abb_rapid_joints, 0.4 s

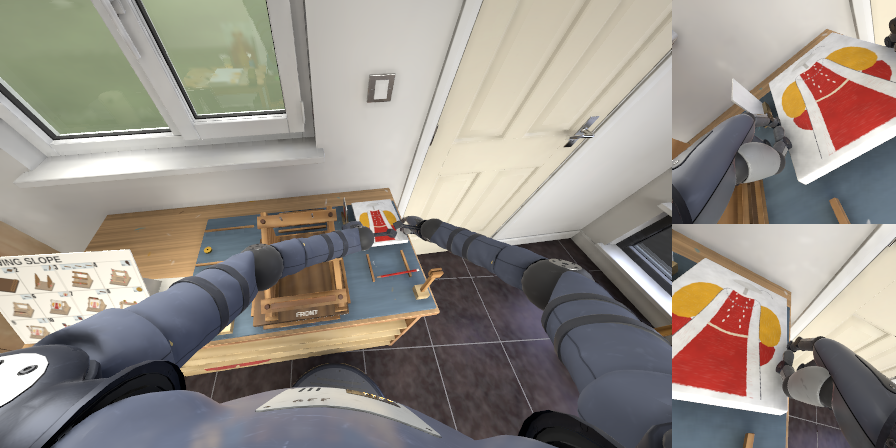R joints 55 27 -91 53 38 -27 63, 664 -211 823, 3 10 -99, 100 -3 3, 0, tips 33 78 94, 26 111 121, 5 40 64, -10 37 58, -22 37 54. L joints 49 -3 -84 44 10 -57 89, 620 -21 822, 6 -2 -100, -97 -25 -5, 0, tips 33 -78 94, 26 -109 122, 5 -40 64, -10 -38 59, -22 -37 55. Torso joints 853. Base. Head 6 52. Camera 126 8 1557, 61 6 -79, 11 -99 0
T_ROB_R: MoveAbsJ [55.4,27.4,-91.4,53.2,37.5,-26.6,62.9], vmax, fine, tool0;
T_ROB_R: g_MoveTo 0.0;
T_ROB_R: Set_thumb [33.0,78.2,94.3];
T_ROB_R: Set_index [26.4,111.0,121.4];
T_ROB_R: Set_middle [5.5,40.2,63.8];
T_ROB_R: Set_ring [-10.3,37.2,58.3];
T_ROB_R: Set_little [-22.3,37.1,54.4];
T_ROB_L: MoveAbsJ [49.2,-3.4,-84.0,44.4,10.2,-57.0,89.1], vmax, fine, tool0;
T_ROB_L: g_MoveTo 0.0;
T_ROB_L: Set_thumb [32.7,-78.3,94.0];
T_ROB_L: Set_index [26.0,-109.3,121.7];
T_ROB_L: Set_middle [5.5,-40.3,63.8];
T_ROB_L: Set_ring [-10.1,-37.7,58.8];
T_ROB_L: Set_little [-22.0,-37.2,54.9];
Set_torso [853.2];
Set_base [0.0,0.0,0.0];
Set_head [6.0,52.1];

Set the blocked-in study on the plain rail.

T_ROB_R: MoveAbsJ [48.6,34.4,-80.5,66.8,13.3,-27.2,77.3], vmax, fine, tool0;
T_ROB_R: Set_thumb [32.7,77.6,94.6];
T_ROB_R: Set_index [31.4,109.0,121.4];
T_ROB_R: Set_middle [5.5,40.7,63.9];
T_ROB_R: Set_ring [-10.4,37.3,58.2];
T_ROB_R: Set_little [-22.1,37.2,54.2];
T_ROB_L: MoveAbsJ [49.7,0.8,-88.8,57.1,0.1,-65.4,99.0], vmax, fine, tool0;
T_ROB_L: Set_thumb [32.7,-78.4,94.9];
T_ROB_L: Set_index [32.2,-110.0,120.8];
T_ROB_L: Set_middle [5.5,-40.3,63.7];
T_ROB_L: Set_ring [-10.4,-37.9,58.9];
T_ROB_L: Set_little [-21.8,-37.2,54.9];
Set_base [0.0,0.1,0.0];
